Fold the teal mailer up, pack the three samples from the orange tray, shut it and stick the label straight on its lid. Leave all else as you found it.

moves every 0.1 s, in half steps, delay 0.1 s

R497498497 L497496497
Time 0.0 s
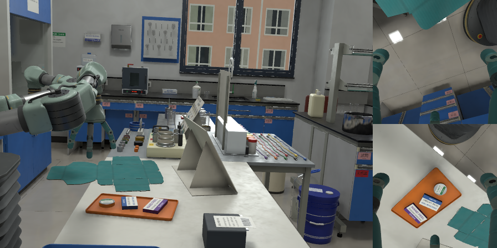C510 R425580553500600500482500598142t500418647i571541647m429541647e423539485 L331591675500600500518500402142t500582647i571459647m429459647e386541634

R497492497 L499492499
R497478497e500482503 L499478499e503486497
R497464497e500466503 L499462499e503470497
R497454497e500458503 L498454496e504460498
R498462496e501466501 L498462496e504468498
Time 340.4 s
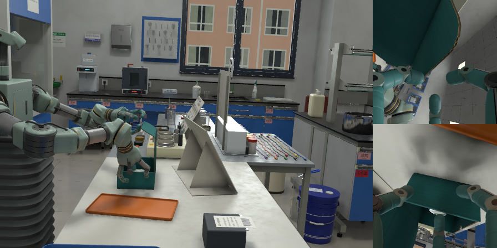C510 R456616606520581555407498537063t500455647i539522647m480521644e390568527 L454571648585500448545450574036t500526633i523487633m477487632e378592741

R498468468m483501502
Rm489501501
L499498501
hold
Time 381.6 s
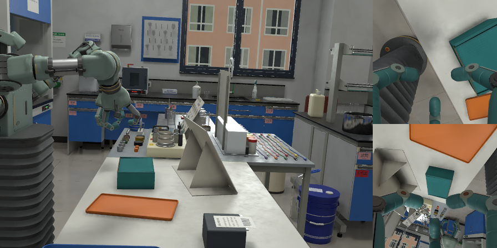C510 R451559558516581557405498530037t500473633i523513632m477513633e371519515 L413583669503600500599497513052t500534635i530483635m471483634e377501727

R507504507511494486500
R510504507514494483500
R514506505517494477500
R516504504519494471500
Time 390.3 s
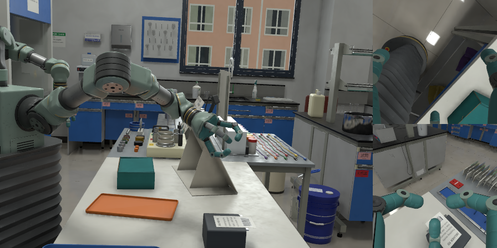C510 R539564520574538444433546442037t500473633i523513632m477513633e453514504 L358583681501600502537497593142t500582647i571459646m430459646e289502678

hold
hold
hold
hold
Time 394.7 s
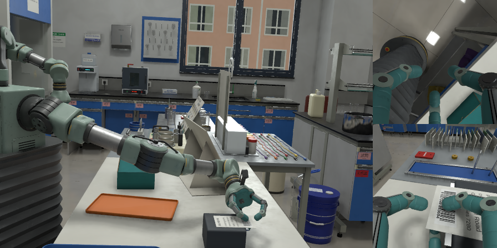C510 R554619509523538410411546497023t500480632i517510633m484509633e475580539 L357583681501600502536497593045t500531647i527485646m474485647e289501678

Rt500504500i495498500m505497500
Rt500504500i495498500m504497500
R496498499t500504500i494498499m505497500
Rt500504500i494498499m505497500
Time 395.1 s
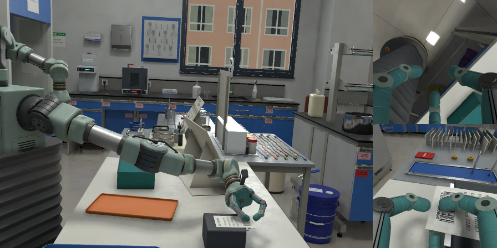C510 R554619509523537410411546497011t500485633i514506634m490506633e475580539 L357583681501600502536497593045t500531647i527485646m474485647e289501678

Rt500504500i493498499m505497500
Rt500505500i493498499m501500500
Rt500505500m500500499
Rt500499500i492498498
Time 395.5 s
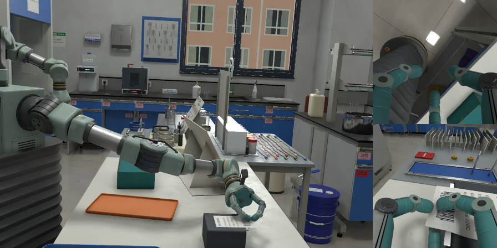C510 R554619509523537410411546497005t500490633i512504635m492504634e475580539 L357583682501600502536497593045t500531647i527485646m474485647e289501678

Rt500502498i494500496m505497497
Rt500504496i492498494m509495494
Rt500507495i489498492m512494492
Rm511493492
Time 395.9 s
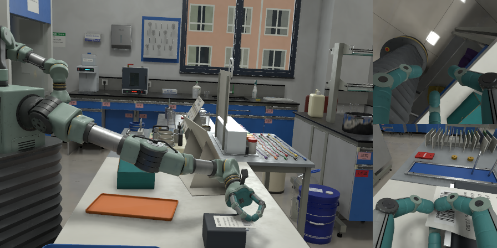C510 R554619509523537410411546497003t500490632i510502633m493504633e475580539 L357583681501600502536497593045t500531647i527485646m474485647e289501678

hold
hold
Ri491500495
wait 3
R499490499
R503478500t500507495i491501496m509492492
R503458500t500506496i492502497m508492493
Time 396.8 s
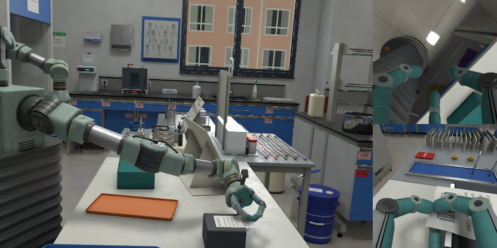C510 R554619508523537410411546497001t500491632i509501632m493504633e475580539 L357583681501600502536497593045t500531647i527485646m474485647e289501678

R501440499i490498494
R496428499t500503498i494499496m505493495
R494424497
R493422499
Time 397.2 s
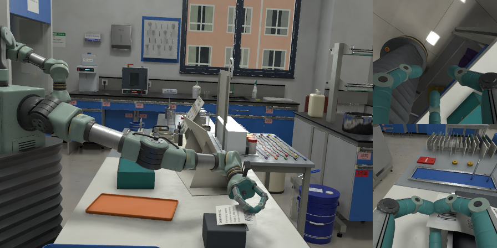C510 R555611509523538410411546497000t500492631i508501632m494504633e476577537 L358583681501600502536497593045t500531647i527485646m474485647e289501678

R493426499
R493446499
hold
R494490497
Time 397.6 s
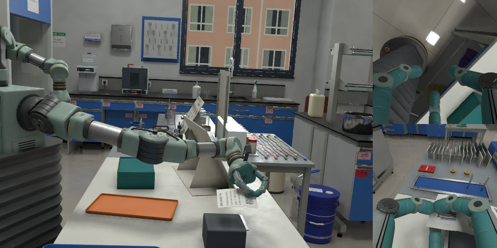C510 R555599509523538410411546497000t500492631i508501632m494504633e476571534 L357583681501600502536497593045t500531647i527485646m474485647e289501678

hold
hold
hold
hold
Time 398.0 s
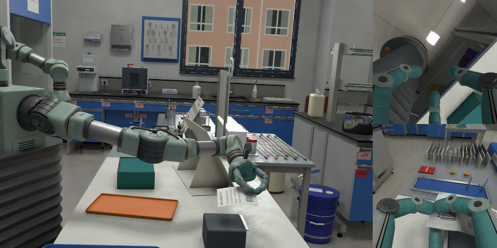C510 R555598509523538410411546497000t500492631i508501632m494504633e476571533 L358583681501600502536497593045t500531647i527485646m474485647e289501678

hold
hold
R483478514501488499500 L490500510500482503500
R474456530501476499500 L482502522499464507500
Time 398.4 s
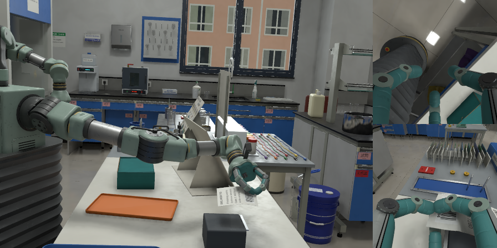C510 R555598509523538410411546497000t500492631i508501632m494504633e476570532 L357583681501600502536497593045t500531647i527485646m474485647e289501678

R464436546499464499500 L477502530497448511500
R459430555500460500500t500504498i493499495m506493494e482358438 L472504535496442513500
R456430560500458500500t500505497i492498494m507492493e478352459 L472504537497438514500
R456432557501458501500i491498494m508492493e471366469 L472506537497438514500
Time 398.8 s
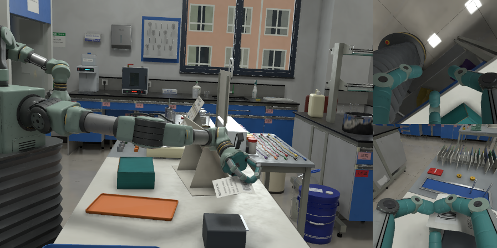C510 R551590515539536416414547480000t500492631i508501632m494504633e474554522 L354583686496600501511500599045t500531647i527485646m474484647e290502678

R457432556500458503500e467386474 L474506536499438513500e509522514
R459432555501458501500e463404472 L474506536499438513500e506526517
R460430553501458501500e461420471 L472504537499438513500e503532523
R460430553501456501500e460432470 L472504537497438514500e505532521
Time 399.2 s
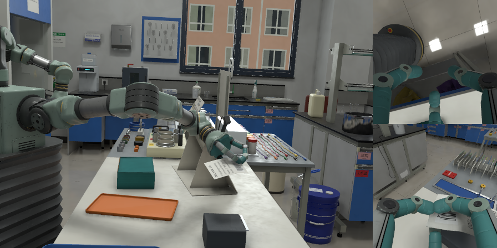C510 R544577528562537430423547457000t500492631i507501632m494504633e467528515 L349585693487599495469501595045t500531647i527485646m474484647e291505680

R460430553501456501500e458442468 L472504537497438514500e506532520
R460432553500458500500t500504497i493499495m506493494 L472506537497438514500e503536520
R470448540500468500500t500503498i494499496m505493495 L472506537499440513500e502534518
R482468522 L472506537499440513500
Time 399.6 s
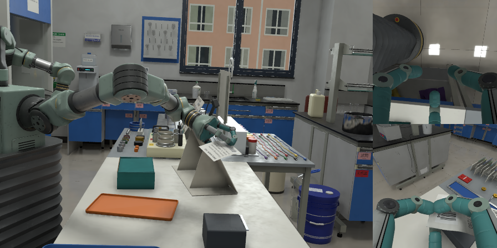C510 R539567536576537446435546440000t500492631i507501632m494504633e461520510 L345586699483598488440499580045t500531647i527485646m474484647e291510683

L472506537499440513500e505530515
L474506536497438514500e503534517
L474506536496438513500
L472504537496438513500
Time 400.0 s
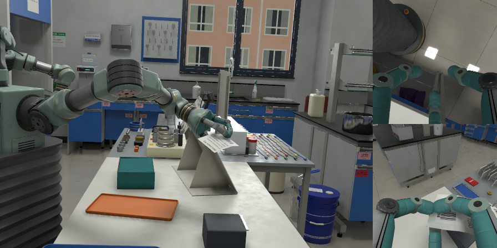C510 R537564539580537452439546435000t500491631i508501632m494504633e458518508 L341587705481596480416494553045t500531647i527485646m474484647e291515685

L470504537499438513500e499536516
L470506537499438513500
L470506537499438513500
L471506536497440514500
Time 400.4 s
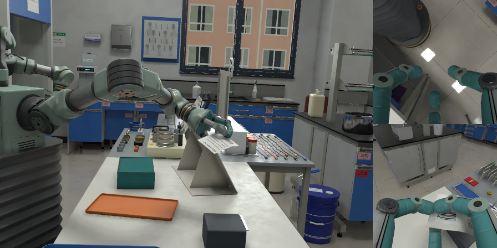C510 R537564539579537452439546435000t500491631i508501632m494504633e458518508 L336588712483594470402487514045t500531647i527485646m474484647e290522688

L478504526497454511500
L486502514
hold
L496498499500498500500
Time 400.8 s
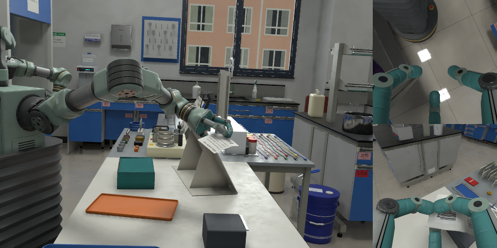C510 R537563539579537452439546435000t500491631i508501632m494504633e458518508 L333589717486593465402481490045t500531647i527485646m474484647e290524689

hold
hold
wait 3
R500496500
hold
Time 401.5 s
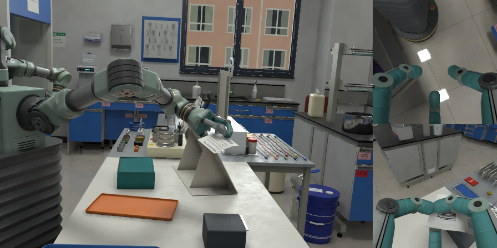C510 R537563539579537452439546435000t500491631i508501632m494504633e458518508 L333589717486592465403481489045t500531647i527485646m474484647e290524689

hold
hold
hold
B500501497
B501502490
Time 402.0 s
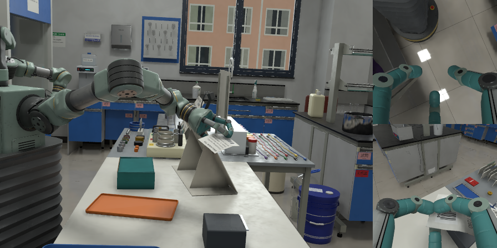C510 R537563539579537452439546435000t500491631i508501632m494504633e459518509 L333589717486592465402481489045t500531647i527485646m474484647e290524689

B502503481
B503505472
B503507462
B504509453
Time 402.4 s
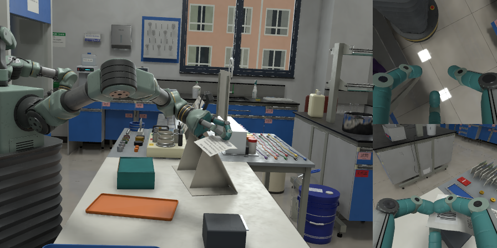C510 R534564528576537447435546439000t500491631i508501632m494504633e455518504 L341589718484593466402481495045t500531647i527485646m474484647e295524692

B505510446
B506512439
B507513432
B508514427
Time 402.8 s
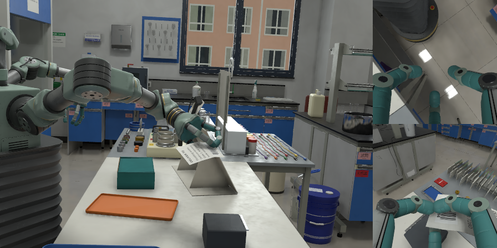C510 R521563501567537436426546451000t500491631i508501632m494504633e440518490 L362589719478592469403481511045t500531647i527485646m474484647e312524701

B508514422
B508514419
B508515416
B509516415
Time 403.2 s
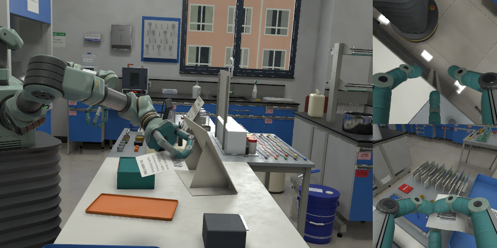C510 R494564462548537421416546471000t500491631i508501632m494504633e409518471 L395589714471592475409481536045t500531647i527485646m474484647e345524710

B509516415
B508515416
B508515418
B508515420
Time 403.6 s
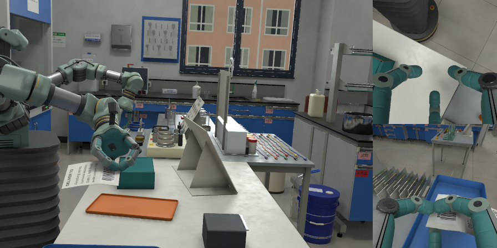C510 R458563433527537411412546492000t500491631i508501632m494504633e379518463 L424589702466592483420481557045t500531647i527485646m474484647e375524710

B508514425
B507513430
B506512436
B506510442
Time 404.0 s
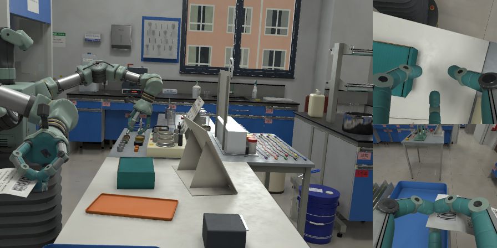C510 R424563416508537408412546511000t500491631i508501632m494504633e353518461 L446589686463592491434481572045t500531647i527485646m474484647e399524704

B505509450
B504508459
B503506467
B502504476
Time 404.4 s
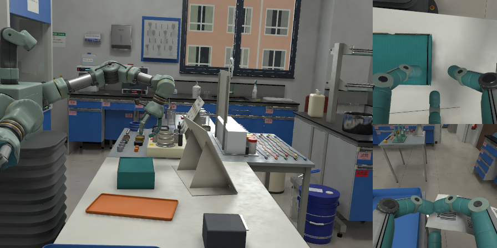C510 R402563409497537407414546522000t500491631i508501632m494504633e337518463 L458589674462592496443481580045t500531647i527485646m474484647e413524698

B501503486
hold
hold
hold
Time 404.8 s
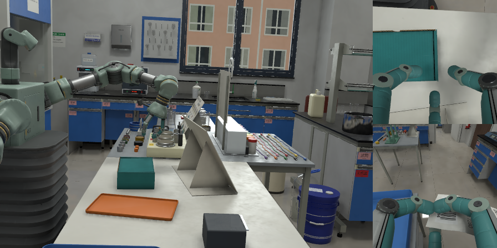C510 R397563408494537407415546524000t500491631i508501632m494504633e333518464 L460589672462592496445481581045t500531647i527485646m474484647e416524697

L499498501
hold
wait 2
R524490492492496479500
R552486483484490459500
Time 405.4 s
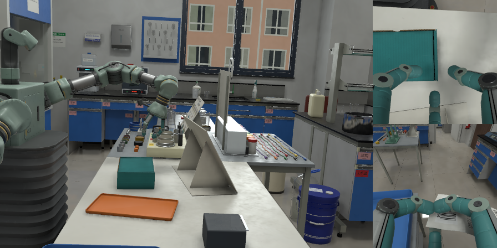C510 R397563408494537407415546524000t500491631i508501632m494504633e334518464 L460589672462592496445481581045t500531647i527485646m474484647e416524697

R576486481479484444500
R586492488478480440500t500504498i493499496
R595496502480478440500i492499495m507493494
R601498514483474440500t500505497i492498494m508492493
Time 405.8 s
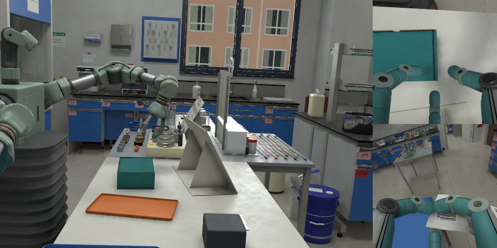C510 R411562405513525404433573510000t500491631i507501632m494504633e336528460 L460589672462592496445481581045t500531647i527485646m474484647e416524696

R605496529485470441500i491498494
R608492540485468441500
R611490554486464442500
R610488564489462445500
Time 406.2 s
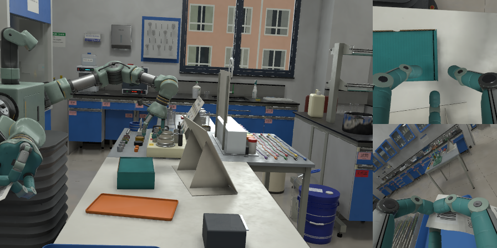C510 R431561410536509407462592494000t500491631i507501632m494504633e343539457 L460589672462592496445481581045t500531647i527485646m474484647e416524697

R609484577490458446500
R609480588492456448500
R605476598493454449500
R600474607493454452500
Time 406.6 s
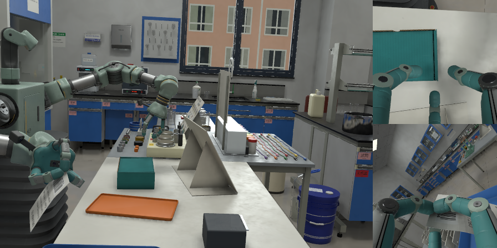C510 R449559422554492416492599485000t500491631i507501632m494504633e349549456 L460589672462592496445481581045t500531647i527485646m474484647e416524697

R593472614493452455500
R587470620493452458500
R579468626495450462500
R572468630495450465500e556566520
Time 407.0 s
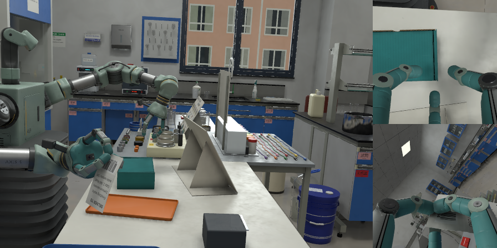C510 R466554441570472434524596485000t500491631i507501632m494504633e358563457 L460589672462592496445481581045t500531647i527485646m474484647e416524697

R564466636494450466500e560558524
R558468639494450466500e559554526
R550468642494448469500
R543470643494448472500
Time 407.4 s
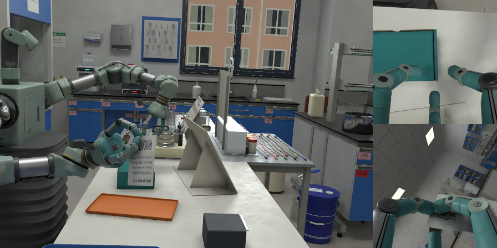C510 R479548465579455457546588493000t500491631i507501632m494504633e368574461 L460589672462592496445481581045t500531647i527485646m474484647e416524697

R534470646492448473500
R527470648492448476500
R519472648491448478500
R512474650490448479500e554524533
